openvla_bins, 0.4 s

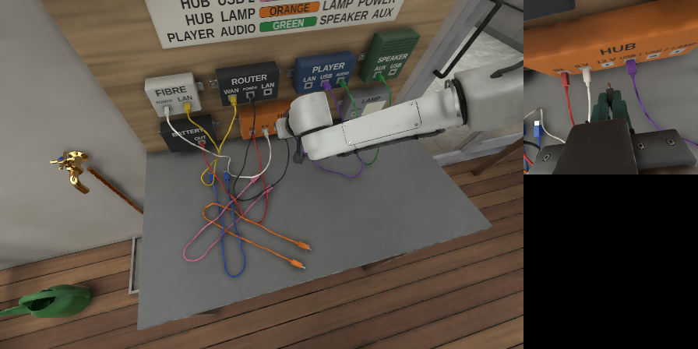R 75 -128 668, -13 1 99, 97 -21 13, 11. Base. Head -14 57. Camera 602, 0 -54 -84

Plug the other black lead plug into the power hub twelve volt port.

122 122 160 128 128 128 0 128 128 128 128 128
